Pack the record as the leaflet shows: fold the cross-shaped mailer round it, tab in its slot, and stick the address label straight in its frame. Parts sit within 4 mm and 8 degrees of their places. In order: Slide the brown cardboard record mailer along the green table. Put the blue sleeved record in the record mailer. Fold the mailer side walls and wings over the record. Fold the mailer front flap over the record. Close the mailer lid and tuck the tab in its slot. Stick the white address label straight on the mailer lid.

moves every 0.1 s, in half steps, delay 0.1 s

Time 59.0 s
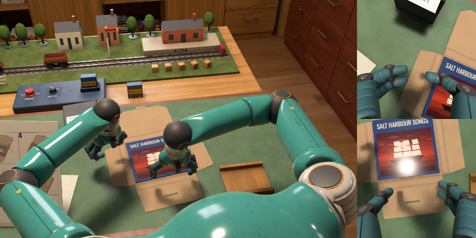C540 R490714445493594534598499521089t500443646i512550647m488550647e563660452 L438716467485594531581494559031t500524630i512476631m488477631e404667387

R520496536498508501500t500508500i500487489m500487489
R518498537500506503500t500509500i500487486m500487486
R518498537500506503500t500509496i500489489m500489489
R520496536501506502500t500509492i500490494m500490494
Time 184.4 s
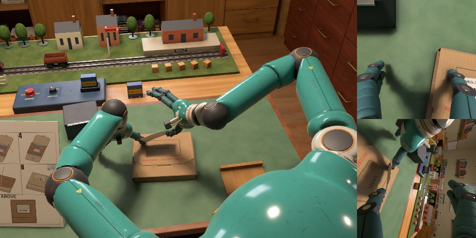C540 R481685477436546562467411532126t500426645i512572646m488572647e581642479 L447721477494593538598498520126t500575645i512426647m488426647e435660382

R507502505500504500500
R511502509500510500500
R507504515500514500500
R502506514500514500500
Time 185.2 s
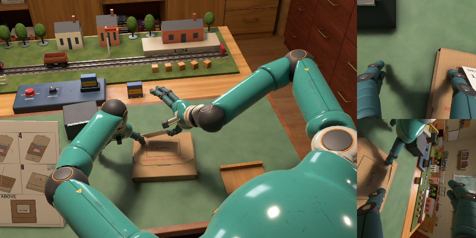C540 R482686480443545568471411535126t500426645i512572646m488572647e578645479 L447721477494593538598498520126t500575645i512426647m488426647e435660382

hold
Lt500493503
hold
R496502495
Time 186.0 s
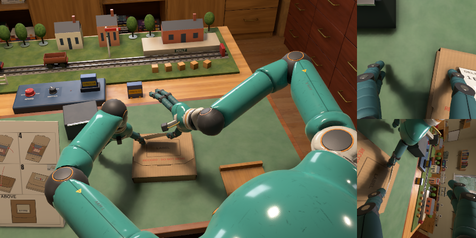C540 R482688479443545568471411535126t500427645i512572646m488572647e577646479 L447721477494593538598498520126t500575646i512426647m488426647e435660382

R516526497
R513526497t500500501e503506500
R510526497e500506500 Lt500494502
R509522498
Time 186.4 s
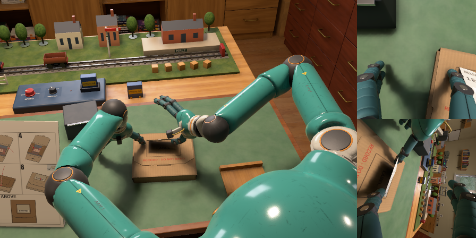C540 R485694478443545568471411535126t500426645i512572646m488572647e579649479 L447721477494593538598498520126t500575646i512426647m488426647e435660382

R507522499
R503512500t500501500 Lt500494502
R500504500 Lt500495502
hold
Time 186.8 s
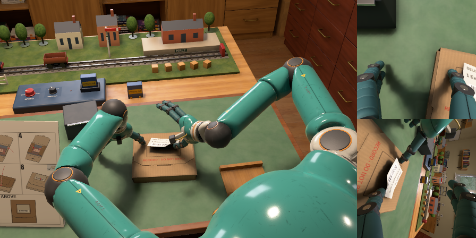C540 R487698477443545568471411535126t500427646i512572646m488572647e579651479 L447721477494593538598498520126t500575646i512426647m488426647e435660382

L497510500
Lt500495502
hold
R500502500500496500500
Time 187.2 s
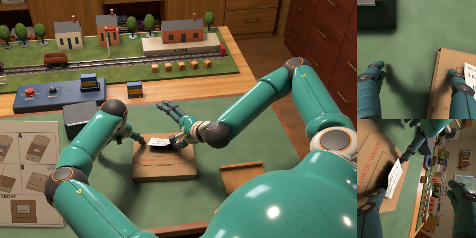C540 R487698477443545568471411535126t500427645i512572646m488572647e579651479 L447721477494593538598498520126t500575646i512426647m488426647e435660382

R499504498500490500500
R500504500500490500500
R499504498500490500500
R499504498500488500500
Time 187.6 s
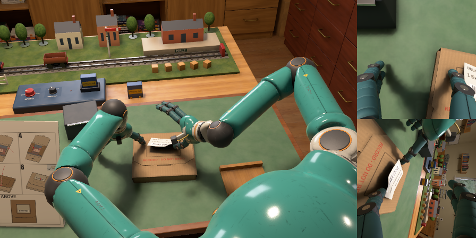C540 R487698477439545565469411533126t500427645i512572646m488572647e582651479 L447721477494593538598498520126t500575646i512426647m488426647e435660382

R499504498500488500500
R499504498500488500500
R500504500500488500500
R500504500500490500500 Lt500495502
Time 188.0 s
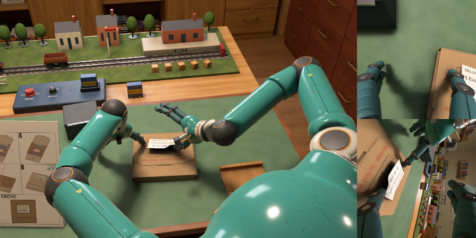C540 R486699476434545560466411530126t500427645i512572646m488572647e586650479 L447721477494593538598498520126t500575646i512426647m488426647e435660382

R500504500499490498500
Lt500496501
R498500501
hold
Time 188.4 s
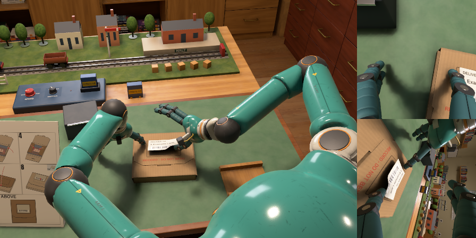C540 R486699476430546555464411528126t500427645i512572646m488572647e589649479 L447721477494593538598498520126t500575646i512426647m488426647e435660382

hold
Rt500500501 Lt500495502
hold
R500502500
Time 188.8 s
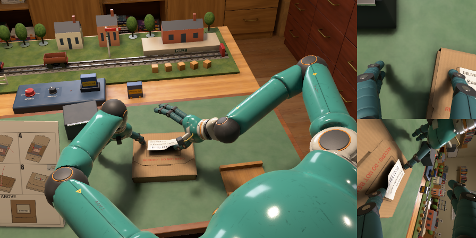C540 R486699476430546555464411528126t500427646i512572646m488572647e589649479 L447721477494593537598498520126t500576645i512426647m488426647e435660382

R499502498500498500500t500501500
R499502498500496500500
R500502500 Lt500494503
R500502500498498501500t500499499
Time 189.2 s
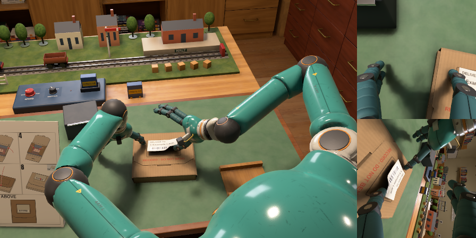C540 R486700475429546554464411527126t500428646i512572646m488572647e589649479 L447721477494593537598498520126t500576645i512426647m488426647e435660382

hold
R500500500
hold
hold
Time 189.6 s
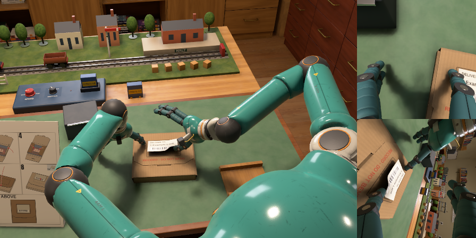C540 R486700475429546553464411528126t500427645i512572646m488572647e590649479 L447721477494593538598498520126t500575646i512426647m488426647e435660382

L499496498
L503482500t500495502
L521480509
L538490515t500502499
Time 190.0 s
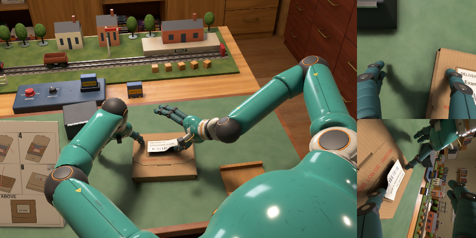C540 R486700475429546553464411528126t500427645i512572646m488572647e590649479 L447720477493593537598499521126t500571647i512426647m488426647e435659383

L529504510t500504498
L511516504
L500522500
L500520500
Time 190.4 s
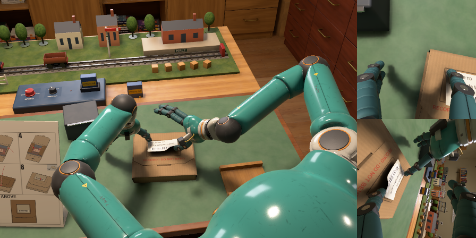C540 R486700475429545553464411528126t500427645i512572646m488572647e590649479 L452720479492593537598500521126t500574646i512426647m488426647e438659386

L500514500
hold
Rt500501501
hold
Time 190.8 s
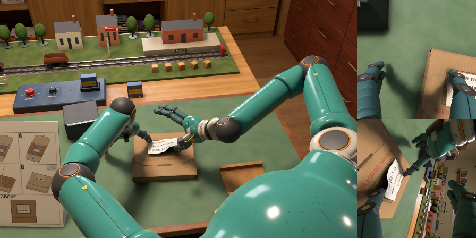C540 R486700475429545553464411528126t500427645i512572646m488572647e590649479 L452721479494593537598498521126t500576645i512426647m488426647e438660385

Lt500498501
hold
hold
L502496499t500497501
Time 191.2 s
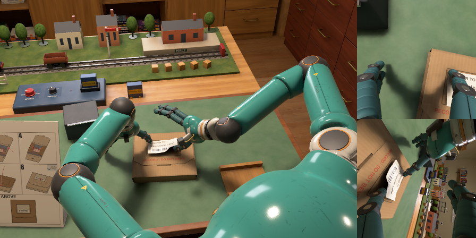C540 R486700475429546553464411528126t500428646i512572646m488572647e590649479 L452721479494593537598498521126t500576645i512426647m488426647e438660385

Rt500499499 L507482499
L525480502t500498501
L547488503t500501500
L557496502
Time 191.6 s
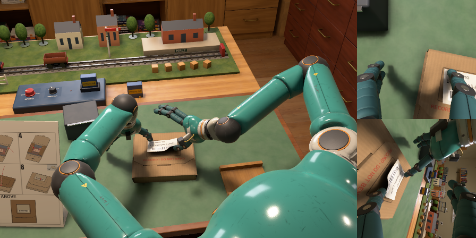C540 R486700475429546553464411528126t500427646i512572646m488572647e590649479 L454719480493593537598499521126t500574646i512426647m488426647e438658386

L552500503
L531508503
L511516501
L502522499
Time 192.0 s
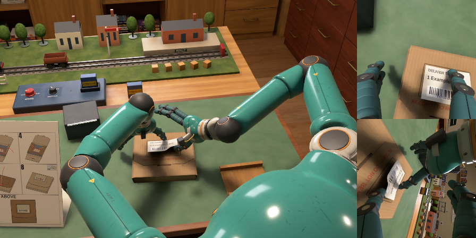C540 R486700475429545553464411528126t500427645i512572646m488572647e590649479 L465719480492593537598500521126t500575646i512426647m488426647e442658389

L500520500
L500514500
hold
Rt500501501 L502498499
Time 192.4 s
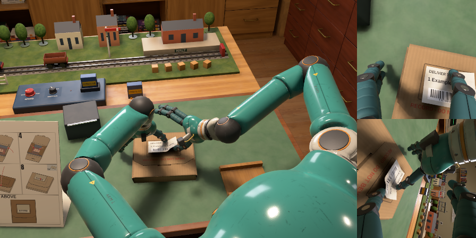C540 R486700475429545553464411527126t500427645i512572646m488572647e590649479 L465721480493593537598499520126t500577645i512426647m488426647e442659389

L497484500t500498501
L477480498
L461488494t500499500
L471504496
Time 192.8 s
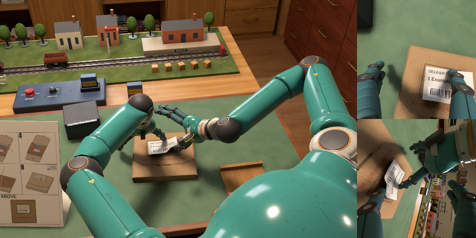C540 R486700475429545553464411528126t500428646i512572646m488572647e590649479 L463719480493593537598500520126t500575646i512426647m488426647e441658388

L490516498
Rt500499499 L500520500t500501500
L500520500
hold
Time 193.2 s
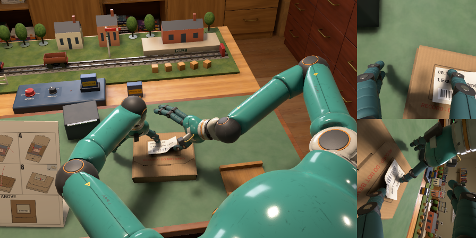C540 R486700475429546553464411528126t500428646i512572646m488572647e590649479 L459721479493593537598500520126t500575645i512426647m488426647e440659387

hold
L502510499t500497501
hold
Lt500496501
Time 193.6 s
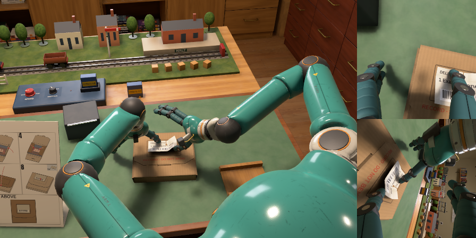C540 R486700475429545553464411528126t500427645i512572646m488572647e590649479 L459721479494593537598498521126t500577645i512426647m488426647e439660386

R498502501
R498504504 Lt500496501
R498504507 Lt500496502
R498504507 Lt500495502
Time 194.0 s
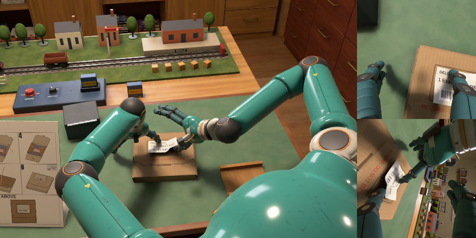C540 R486700475429545553464411528126t500427645i512572646m488572647e590650479 L459721479494593537598498521126t500577644i512426647m488426647e439660386

R497504505
R497504505
Rt500501501 Lt500495502
Lt500495502
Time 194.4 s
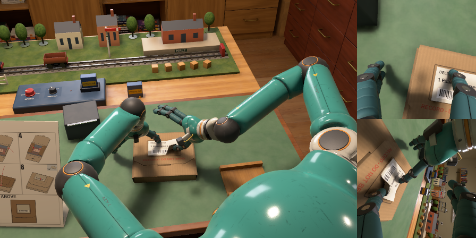C540 R485701476429546553464411528126t500427645i512572646m488572647e590650479 L459721479494593538598498521126t500576645i512426647m488426647e439660386

hold
Lt500494503
L500508500
R499500498 L499496498
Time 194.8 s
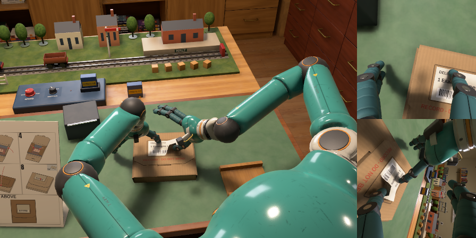C540 R485701477429546553464411528126t500428646i512572646m488572647e590650479 L459721479494593538598498521126t500576645i512426647m488426647e439660386

L496484495t500494502
R499500498t500499499 L477480475
R499500496 L461488457t500501499
L470506465t500504498
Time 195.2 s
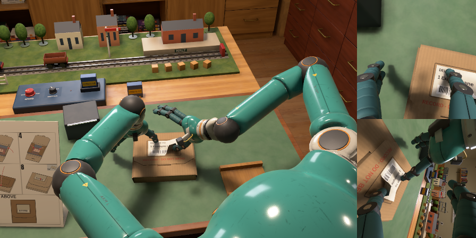C540 R485701476429546553464411528126t500428646i512572646m488572647e590650479 L457719477493593537598500521126t500570647i512426647m488426647e437658385

L490516488t500505498
L500520500
L501520502
L500514500
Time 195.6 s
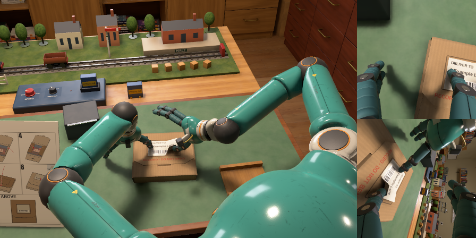C540 R485701476429546553464411528126t500427645i512572646m488572647e589650479 L454721473493593537598500521126t500575645i512426647m488426647e433659381

L502510499
L503496500
L502484496t500498501
L501480473
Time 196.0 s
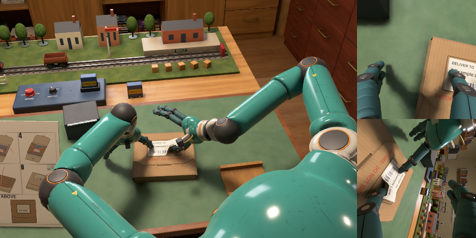C540 R485701476429546553464411528126t500427645i512572646m488572647e589650479 L453721472493593537598499521126t500576645i512426647m488426647e433659380

Rt500501501 L501488452
L499504464
L498516488
L500522500t500501500
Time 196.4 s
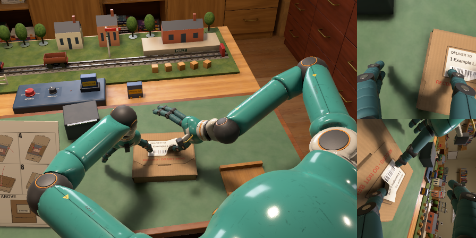C540 R485701476429545553464411528126t500427646i512572646m488572647e589650479 L454719465492593537598500521126t500575646i512426647m488426647e428657376

L501520502
L500514500
L502510499t500499500
Rt500499499 L502496499
